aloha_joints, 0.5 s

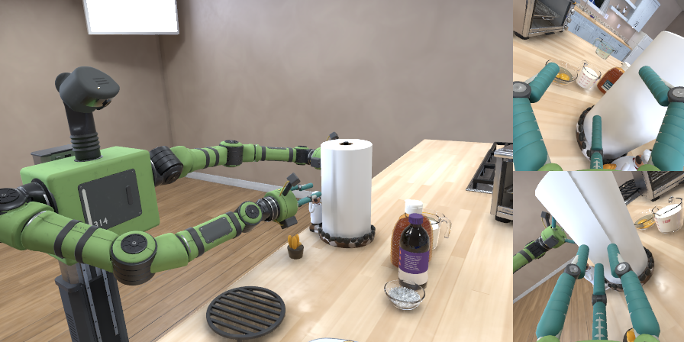R joints 69 -20 -81 60 -155 5 40, 472 402 188, 26 96 0, 96 -26 1, 29. L joints 140 97 -147 48 7 57 -40, 469 693 198, 98 -18 0, -9 -49 87, 102. Torso joints 729. Camera 960 -456 545, -60 75 -28, 79 60 -7
[2.445, 1.690, -2.570, 0.836, 0.119, 0.992, -0.707, 1.00, 1.209, -0.344, -1.413, 1.056, -2.710, 0.082, 0.695, 0.28, 0.729]

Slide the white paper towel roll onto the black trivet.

[1.893, 1.398, -2.508, 0.723, 0.755, 1.010, -0.937, 1.00, 1.234, -0.378, -1.427, 0.997, -2.689, 0.058, 0.701, 0.28, 0.727]
